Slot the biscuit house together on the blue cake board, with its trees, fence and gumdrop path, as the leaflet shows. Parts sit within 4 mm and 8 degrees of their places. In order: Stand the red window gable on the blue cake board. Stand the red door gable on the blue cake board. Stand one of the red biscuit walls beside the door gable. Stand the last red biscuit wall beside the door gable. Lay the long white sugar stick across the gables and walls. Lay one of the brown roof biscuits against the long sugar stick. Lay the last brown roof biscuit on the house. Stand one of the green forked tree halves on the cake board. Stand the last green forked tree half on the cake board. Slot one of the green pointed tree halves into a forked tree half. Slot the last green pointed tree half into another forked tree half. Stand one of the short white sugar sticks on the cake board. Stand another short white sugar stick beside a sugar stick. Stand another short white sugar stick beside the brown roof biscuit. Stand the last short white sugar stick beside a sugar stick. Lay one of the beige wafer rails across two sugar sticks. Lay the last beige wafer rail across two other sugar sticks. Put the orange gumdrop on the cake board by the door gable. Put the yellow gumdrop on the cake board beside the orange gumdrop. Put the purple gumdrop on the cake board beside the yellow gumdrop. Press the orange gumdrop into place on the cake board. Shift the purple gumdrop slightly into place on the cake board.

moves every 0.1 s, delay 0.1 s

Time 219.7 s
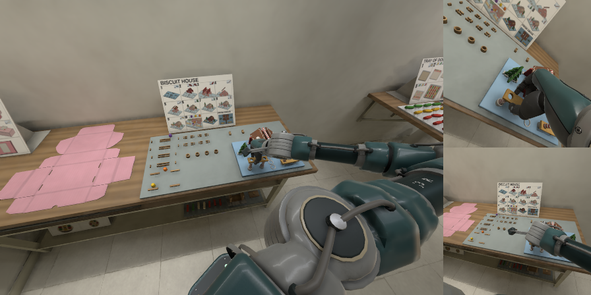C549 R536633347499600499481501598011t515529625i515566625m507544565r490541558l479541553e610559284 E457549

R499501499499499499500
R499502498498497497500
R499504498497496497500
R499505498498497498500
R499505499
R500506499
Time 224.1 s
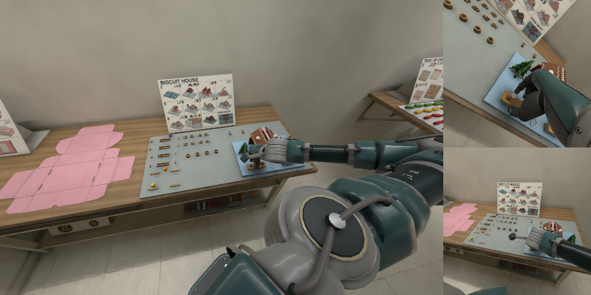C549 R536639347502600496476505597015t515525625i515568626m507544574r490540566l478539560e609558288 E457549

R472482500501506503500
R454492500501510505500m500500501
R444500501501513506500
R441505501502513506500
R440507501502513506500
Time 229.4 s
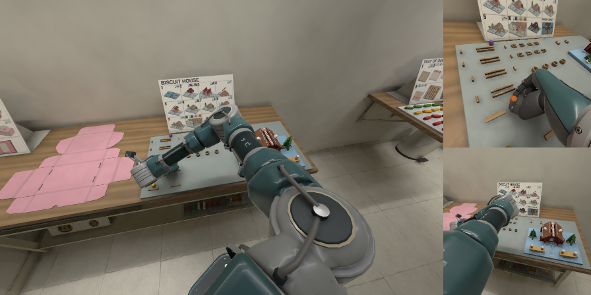C549 R434653346467592521556501583006t515531624i516559625m507544572r490540563l479540557e507576339 E457549

Rm500500497l500501498
Ri501493498m500500497r500501498
hold
R500501498t500508498i501492498r500501499e506514498
Rt500509498i501491498m500500499r500501499e512528495
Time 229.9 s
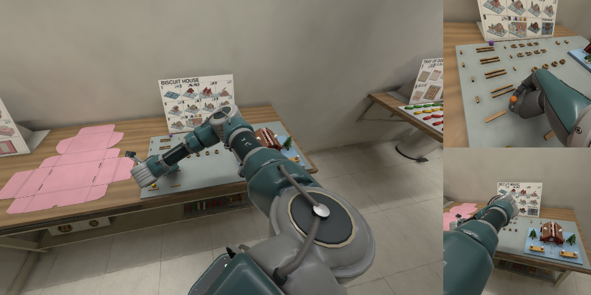C549 R434653346467592521556501583005t515531625i516559626m507544568r490541561l478541555e507578339 E457549

Rm500500498r500501498l500500499e516536492
R501501499t501509498i502490497e515538489
R501502499l500500499e513537487
Re512536485
R501502499500500499500e510536483
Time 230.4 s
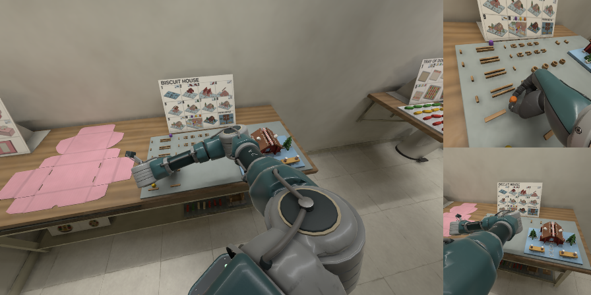C549 R434653346467592521556502583005t516531625i516558626m507544566r490542559l478541554e514595334 E457549

Re508536480
Re507535478
R501502498e505533476
R501503498e504533474
Re502532472
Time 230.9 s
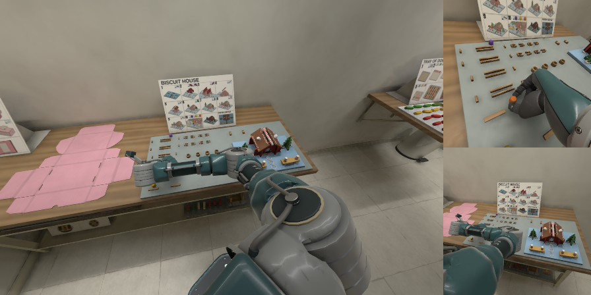C549 R434652346467592521556502583005t516531625i516558626m507544566r490542559l478541554e517609326 E457549

Re500531470
R500503498e498529468
Re496527465
Re494526463
R500504497e492524462
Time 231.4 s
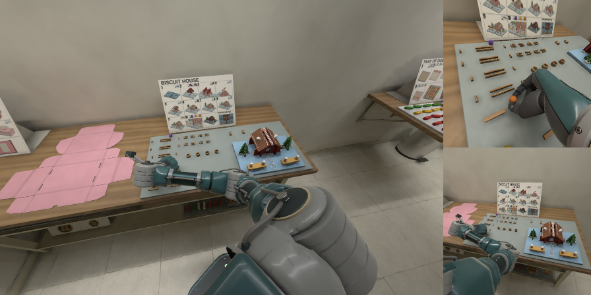C549 R433652347466592521556502583005t517531625i516558626m507544566r490542559l478541554e517623311 E457549

R501501497500500499500e491519467
R501495497e493509481
R502486498
R506475499501501500500t499509498i500492498l501500499
R516472499501503500500t499508498i500494498l501500500
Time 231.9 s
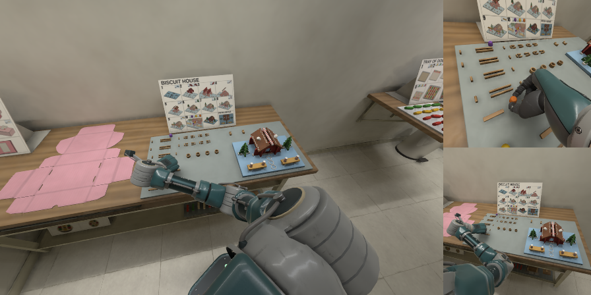C549 R434649346467592521556501583005t516531625i516558626m507544566r490542559l478541554e514630299 E457549

R532477499500506500500m500500501r500500501
R546485499500508500500t501507498l500500501
R555490499500510500500i501493498
R556492498501510500500e532511485
R556493498500510499500t501508498i501491497e525516470
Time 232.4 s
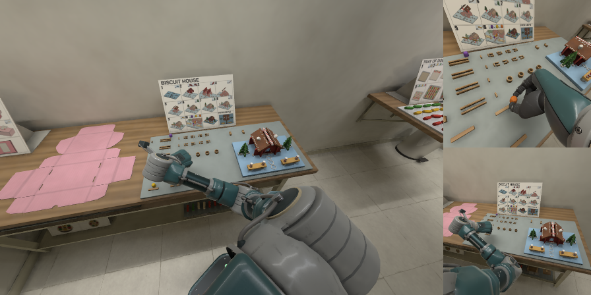C549 R457639347470592526567501574005t515531625i516559626m507544567r490542560l478541554e526632298 E457549

R556494497500510499500t501509498e519517462
R557494498500510499500i502490497m500500499r500500499l500500499e518513463
R557494499500510499500e520510468
R557494499500510499500e520506472
R556494499501511500500i501491497e515506470
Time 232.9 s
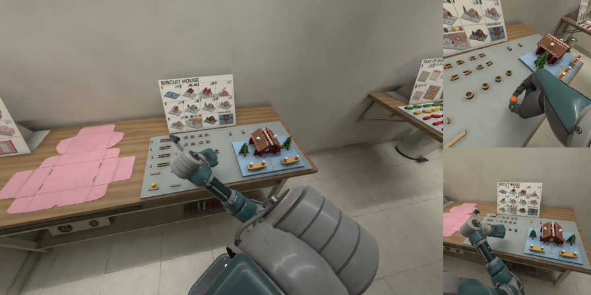C549 R486636347475592529578502562005t515531625i516559626m507544566r490542559l478541553e537638281 E457549

R556494499501511500500e516505473
R557493499500511499500
R557493499500510499500
R557493499500510499500e521498483
R557493498501510500500t501509498i501492498e518498482
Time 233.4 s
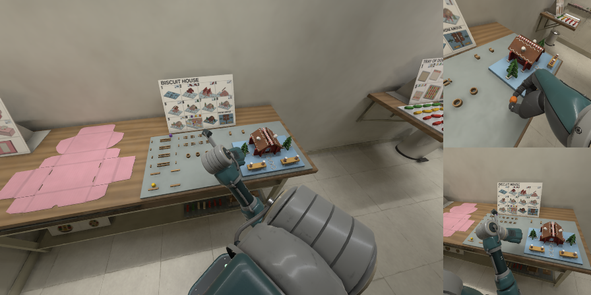C549 R514633347480592534588501547005t515531625i516558626m507544566r490542559l478541553e546639271 E457549

R556493498500510500500e513499482
R556494499500510499500
R557494500500511499500i501491497
R557496501501511499500
R555500503501510500500t501508498i501492497
